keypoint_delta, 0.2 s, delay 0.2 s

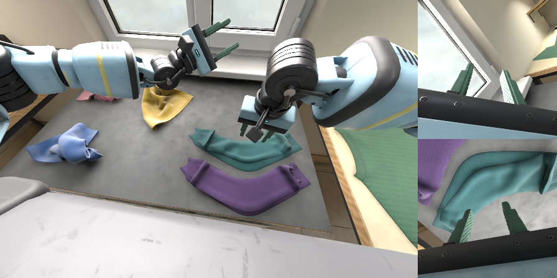R 130 335 230, 1 99 10, -95 -2 32, 52. L 58 169 448, 87 -28 41, 46 76 -46, 49. Base. Head 9 57. Camera 588, 0 84 54, 100 0 0

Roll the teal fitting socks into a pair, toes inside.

R472502508498501475496502493 L502502496488514535524488440 B500500500 E500500
